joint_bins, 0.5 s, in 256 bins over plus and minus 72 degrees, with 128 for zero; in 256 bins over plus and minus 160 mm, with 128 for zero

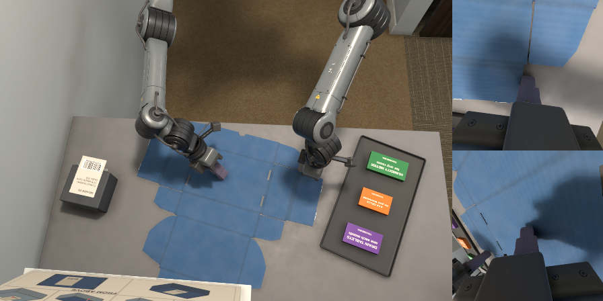R joints 71 1 -31 26 -72 -29 112, 707 -11 818, 21 53 -82, -30 -76 -58, 0. L joints 101 13 -132 47 -67 35 24, 660 249 812, -1 0 -100, -98 22 1, 0. Torso joints 275. Base. Camera 1014 114 1903, -33 -11 -94, -16 99 -6

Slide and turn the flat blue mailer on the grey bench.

129 127 128 125 129 129 125 0 125 127 132 120 122 127 115 0 129 128 128 128
